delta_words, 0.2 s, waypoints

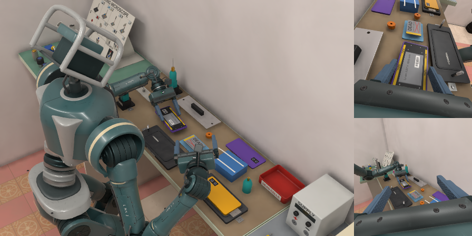R 65 928 993, 1 7 100, 98 -20 0, 110. L -24 1160 1412, 38 61 -69, -87 0 -49, 74. Base. Camera 1203, 0 64 77, 100 0 0

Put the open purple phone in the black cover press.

R right 0 L right 1 up 7 away 1 tipaway 0 close 5
